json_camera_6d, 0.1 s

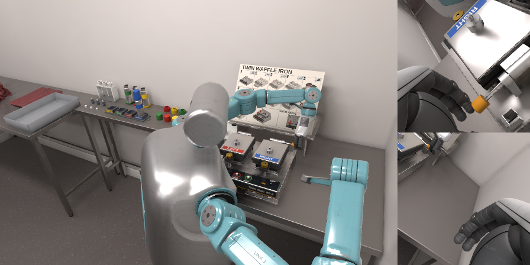R 386 199 774, 9 84 54, 59 -48 65, 34, tips 15 22 125, 23 71 126, 6 71 125. L 459 48 1263, 20 72 67, 46 -67 58, 25, tips 15 -27 125, 24 -67 125, 6 -67 126. Base. Camera 909, -9 -84 -54
{"right": {"position": [0.386, 0.199, 0.774], "rotation": [-0.804, -0.257, 0.536, 0.587, -0.481, 0.651], "gripper": 0.034, "thumb": [0.015, 0.022, 0.125], "index": [0.023, 0.071, 0.126], "middle": [0.006, 0.071, 0.125]}, "left": {"position": [0.459, 0.048, 1.263], "rotation": [-0.867, -0.187, 0.461, 0.455, -0.673, 0.584], "gripper": 0.025, "thumb": [0.015, -0.027, 0.125], "index": [0.024, -0.067, 0.125], "middle": [0.006, -0.067, 0.126]}, "base": [0.000, 0.000, 0.000]}

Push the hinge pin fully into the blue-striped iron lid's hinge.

{"right": {"position": [0.386, 0.199, 0.774], "rotation": [-0.804, -0.257, 0.536, 0.587, -0.481, 0.651], "gripper": 0.034, "thumb": [0.016, 0.022, 0.125], "index": [0.023, 0.071, 0.126], "middle": [0.006, 0.071, 0.125]}, "left": {"position": [0.461, 0.046, 1.266], "rotation": [-0.868, -0.187, 0.461, 0.465, -0.634, 0.619], "gripper": 0.025, "thumb": [0.015, -0.027, 0.125], "index": [0.024, -0.067, 0.125], "middle": [0.006, -0.067, 0.126]}, "base": [0.000, 0.000, 0.000]}
